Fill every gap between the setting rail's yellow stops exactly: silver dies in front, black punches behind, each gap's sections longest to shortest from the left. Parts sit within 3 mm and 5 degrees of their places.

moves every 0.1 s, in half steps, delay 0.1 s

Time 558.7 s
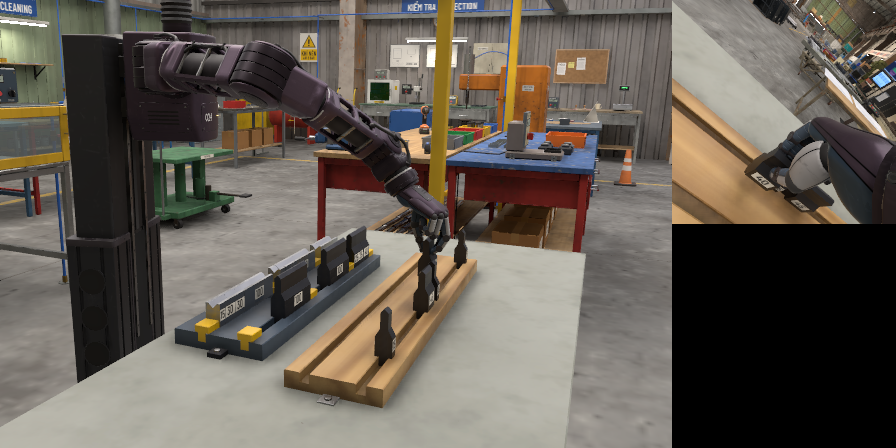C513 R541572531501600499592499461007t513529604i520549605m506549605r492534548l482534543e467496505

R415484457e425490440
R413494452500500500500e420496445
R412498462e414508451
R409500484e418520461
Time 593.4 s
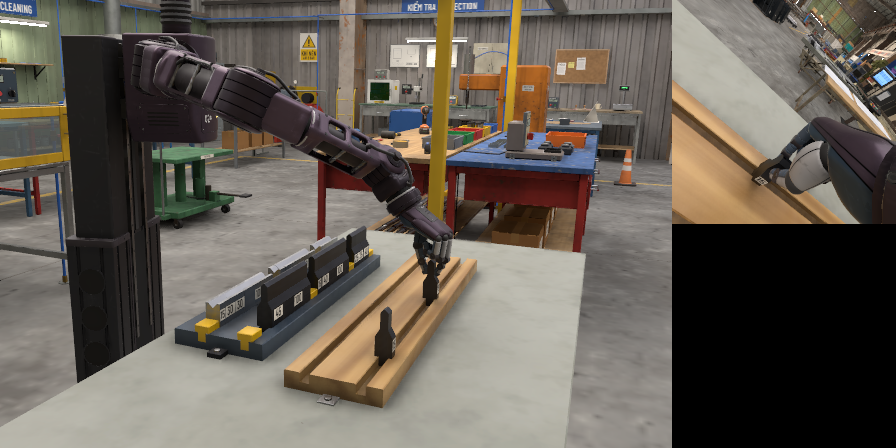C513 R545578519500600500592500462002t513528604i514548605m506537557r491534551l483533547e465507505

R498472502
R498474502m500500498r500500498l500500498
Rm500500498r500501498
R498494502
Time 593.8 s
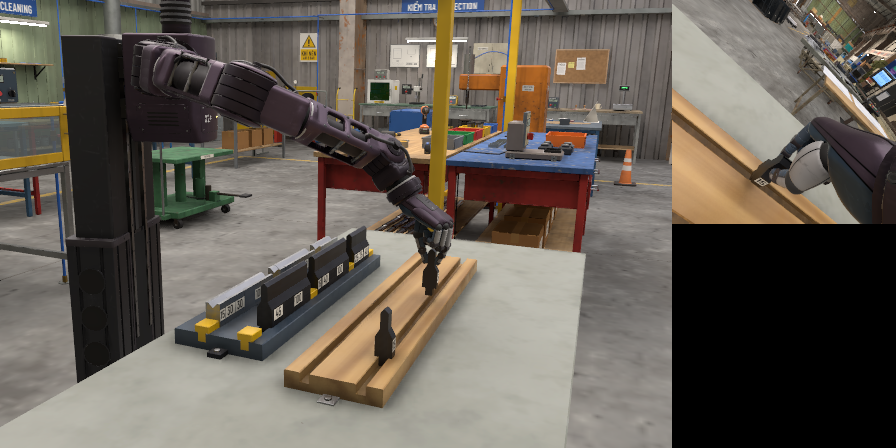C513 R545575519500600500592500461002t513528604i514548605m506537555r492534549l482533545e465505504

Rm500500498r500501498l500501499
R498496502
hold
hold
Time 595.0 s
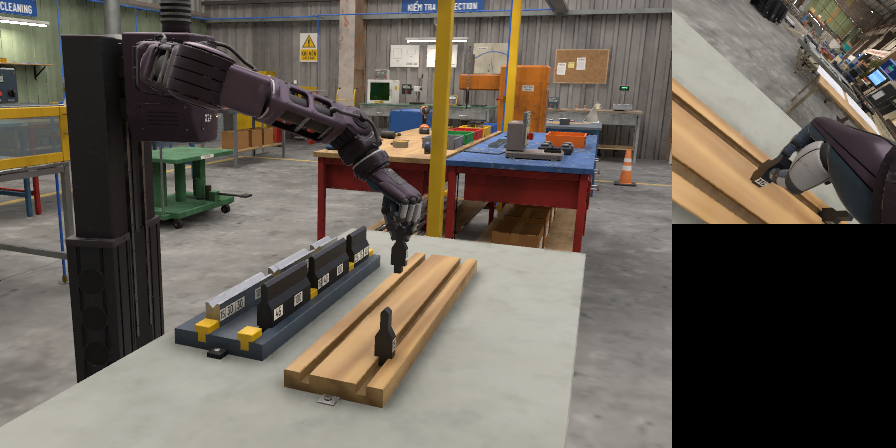C513 R526562510501600500592499461002t512528604i514548605m506537553r492535548l482534544e445498491

R440492417500502500500t502512496m500501499r500501499l500501499
R442496417
R442498417
R442498415
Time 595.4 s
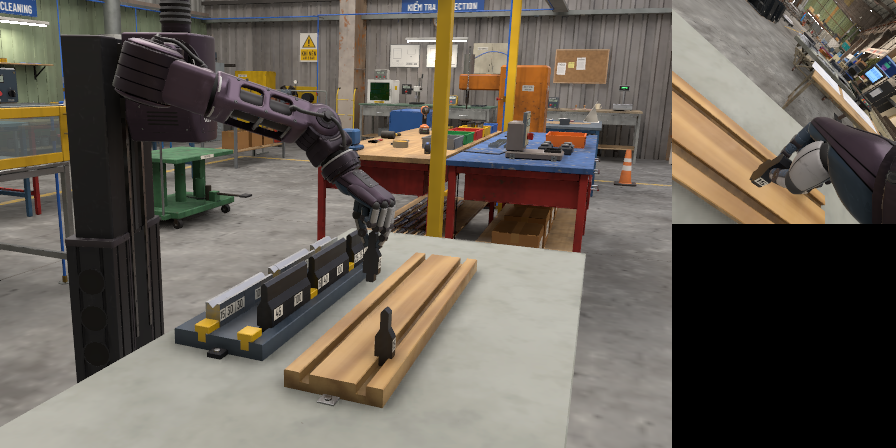C513 R514562492501600500592499460002t513528604i514548605m506538552r492536547l481535543e429498487

R440498415
R437498422498502500500
R432502433
R428508445500502500500
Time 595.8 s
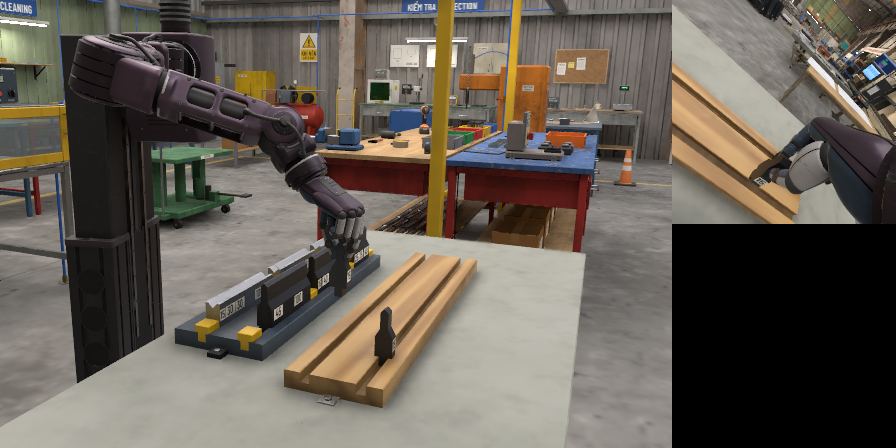C513 R500562474501600499591499459002t513528604i514548605m506538552r492536547l481535543e414497485

R428514474
R430518502e437504509
R429522528e435506511
R427526542500502500500e435504515
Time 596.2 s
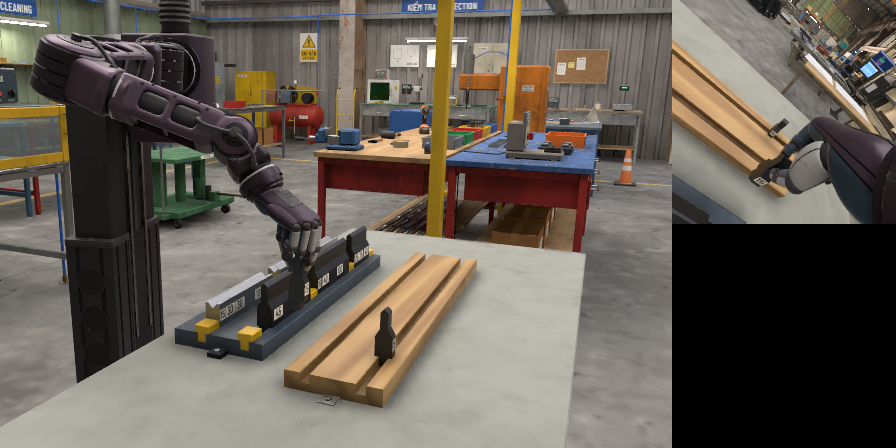C513 R484567473501600499591499459002t513528604i514548605m506538552r492536547l481535543e400498487

R437528541e449502513
R452530533
R473530522
R488526512
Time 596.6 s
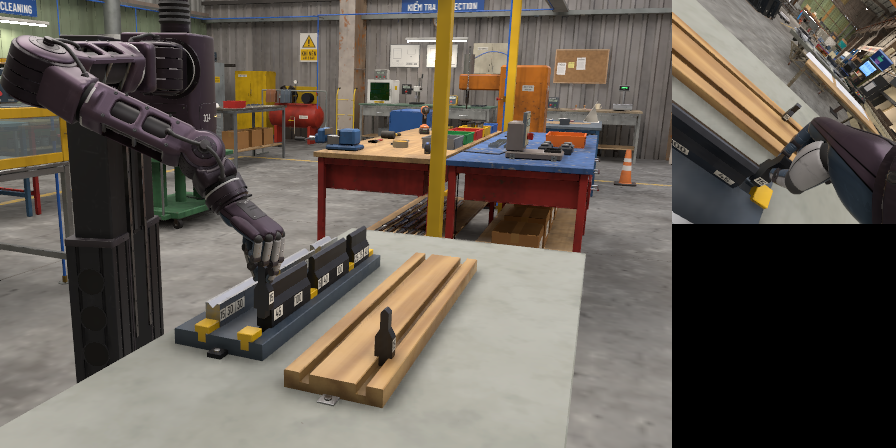C513 R473573480501600499591499458002t513528604i514548605m506538552r492536547l481535543e392498489

R497514505
hold
hold
hold
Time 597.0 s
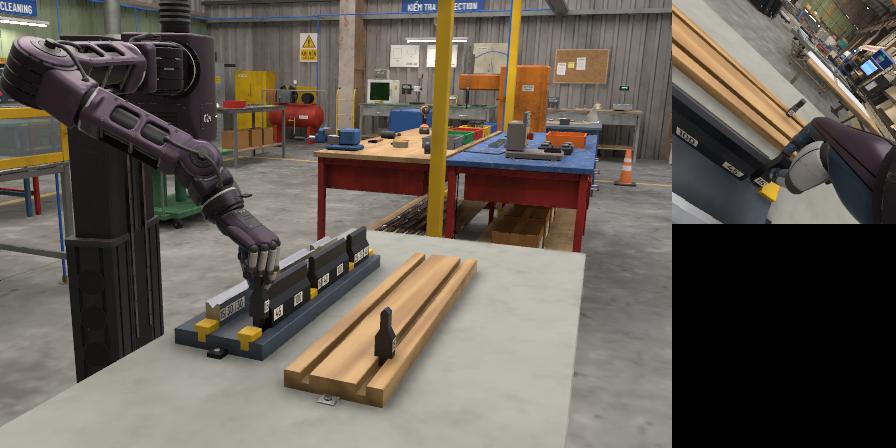C513 R473575480501600500591499458002t513528604i514548605m506538552r492536547l481535543e392499489

hold
hold
R504498501
Rt502512496i501490496
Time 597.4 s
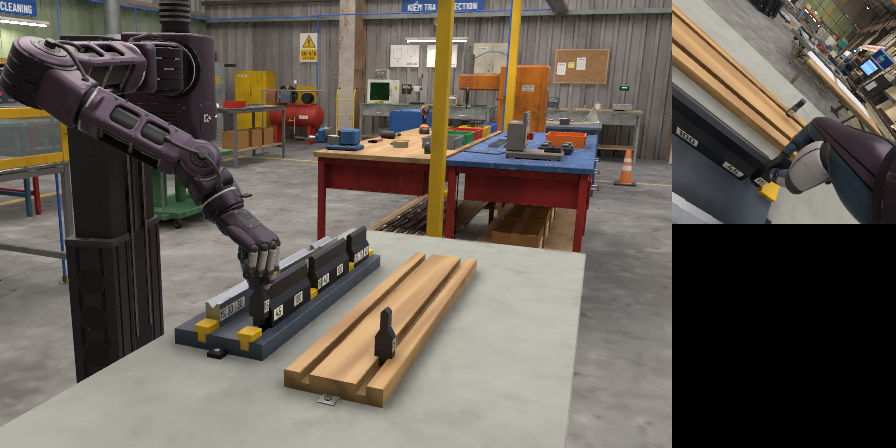C513 R473575480501600500591499458002t513528604i514548605m506538552r492536547l481535543e392499489

hold
hold
R501502504498500498500
R501506504498498498500
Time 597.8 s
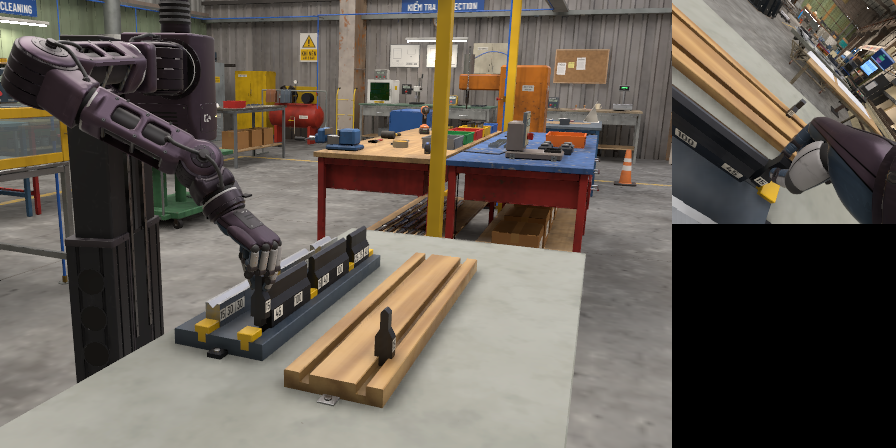C513 R473575480501600499591498458002t513528604i513548605m506538552r492536547l481535543e392499489

R501508504
R501510504500498498500
R501510504
R501508504
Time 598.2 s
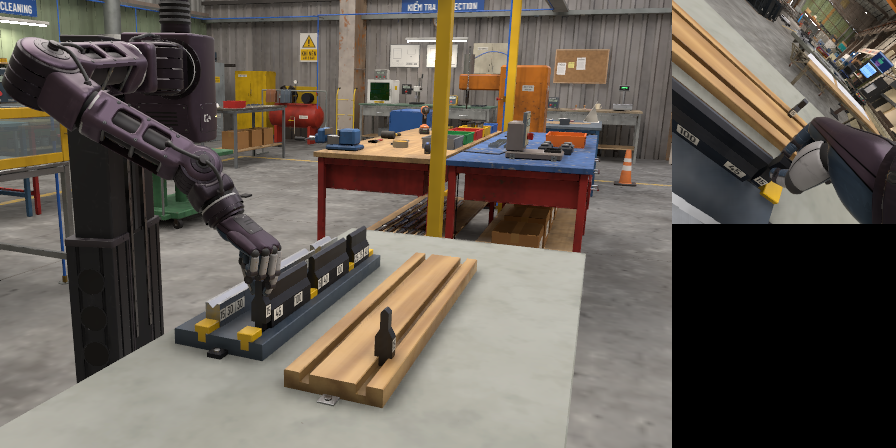C513 R473578480503600499591497459002t513528604i513548605m506538552r492536547l481535543e393499489

R503508504
R503510506
R503510504
R501508504
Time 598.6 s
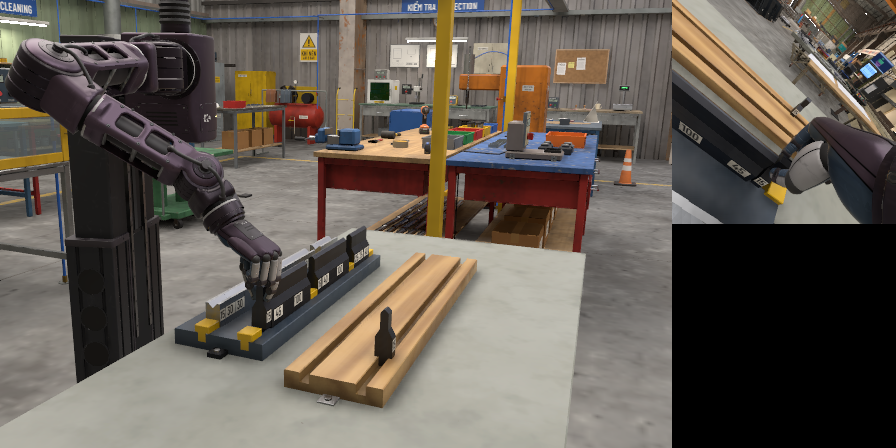C513 R474580481503600499591497459002t513528604i513548605m506538552r492536547l481535543e395500488

R501504506
R503502508
R503502506
R501502504
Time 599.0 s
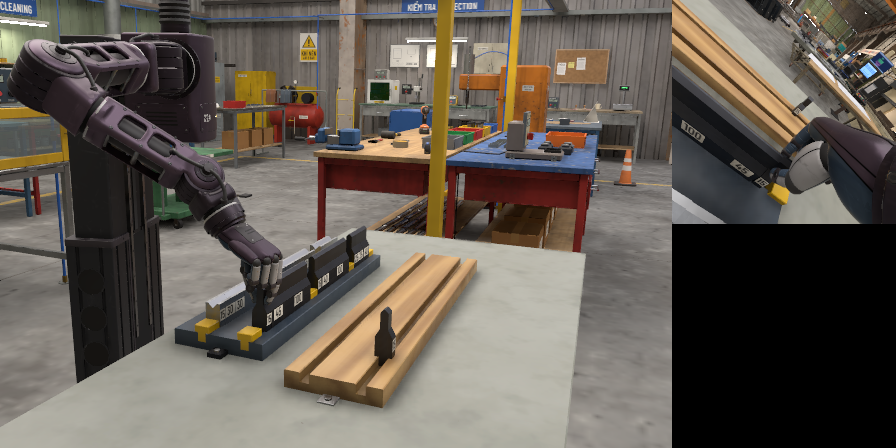C513 R474581481503600499591497459002t513528604i513548605m506538552r492536547l481535543e395500488

R500502502
hold
hold
Rt502507498i501494498
R502500500t500502500i500498500
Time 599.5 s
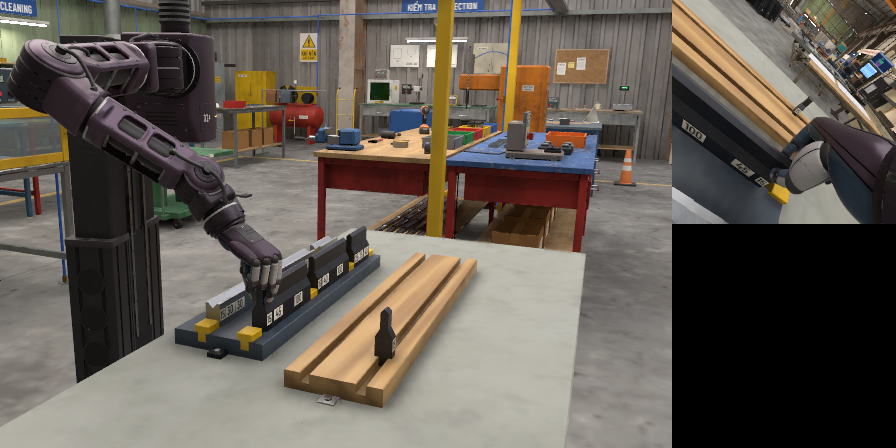C513 R474581481503600499591497459002t513528604i513548605m506538552r492536547l481535543e395500488

Rt500498500i500501500
Rt500497500i500503500
Rt500494500i499508500m500500501r500500501l500500501
R500494502t500493500i499509500m500499504r500499503l500499503
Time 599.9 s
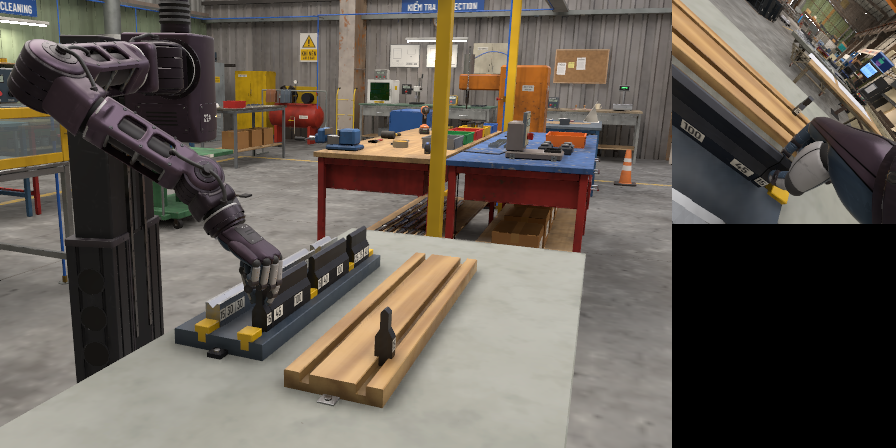C513 R474581481503600499591497459008t513524604i513552605m506538552r492536547l481535543e395500488

R500478502t500496500i499506500m500499506
R500460502t500499500i500502500m499499507r500498505l501498504
R506448501m499500504r500500503l500499502
R516444496r500500503
